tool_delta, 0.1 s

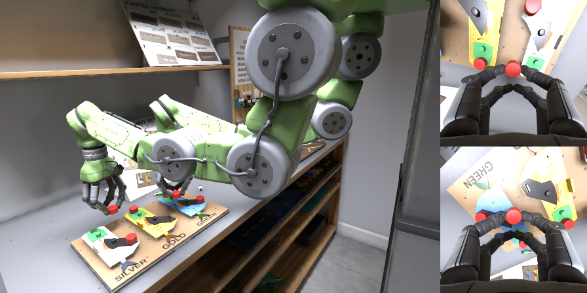R -162 349 695, 0 100 0, -95 0 -32, 20, tips 19 -17 146, 18 18 146, -18 6 142, -18 -6 142. L -345 349 616, 0 100 0, -48 0 -88, 21, tips 18 17 147, 18 -20 147, -18 -7 143, -18 7 143. Base. Camera 439, -2 29 96, 100 6 0

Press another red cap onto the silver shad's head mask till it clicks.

R501501500500500500485t500513495i499481492m500495498r500505498 L499502501500500500485t500490496i500514495m500501499r500499500
